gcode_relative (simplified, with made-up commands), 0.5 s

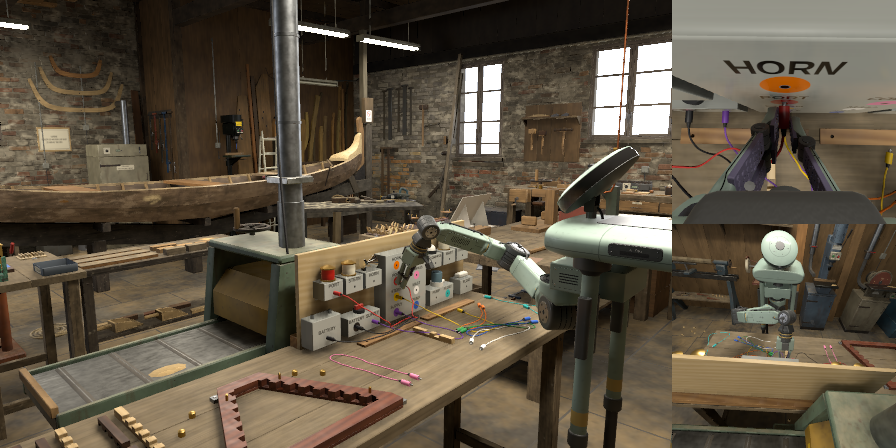R 790 68 171, 45 0 -89, 0 -100 0, 13. Base. Camera -392 1554 698, 71 -68 -16, -70 -72 -2

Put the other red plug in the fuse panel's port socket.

G91 G1 X1.2 Y-0.5 Z5.0 A0.1 B8.1 C0.0 S0.0
